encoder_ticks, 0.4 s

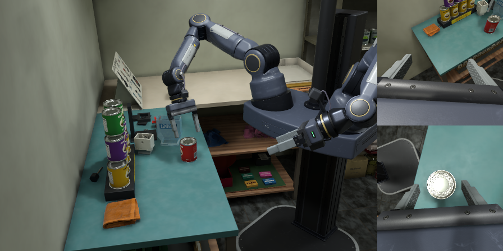R joints 88 54 66 115 125 -49 -68, 359 -324 117, 12 44 -89, 96 -27 0, 83. L joints 18 21 0 121 69 43 26, 457 151 283, 44 -74 -51, -90 -37 -24, 110. Torso joints 560. Base. Camera 1189 619 766, -60 -67 -44, -73 68 -4
3045,2663,2805,3352,3465,1487,1270,83,2252,2286,2046,3424,2830,2537,2344,110,560,0,0,2048

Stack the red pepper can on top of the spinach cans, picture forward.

3031,2672,2788,3353,3451,1500,1282,83,2252,2286,2046,3424,2830,2537,2344,110,560,0,0,2048
